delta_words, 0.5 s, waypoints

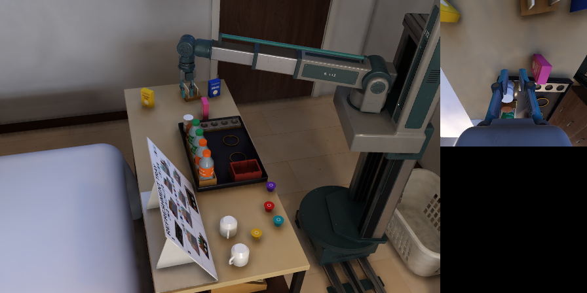R -102 1103 1617, 0 100 -1, 95 0 32, 21. Base. Camera 1225, 2 66 75, 100 -4 0

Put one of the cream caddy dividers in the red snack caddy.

R left 12 down 26 away 138 ccw 5
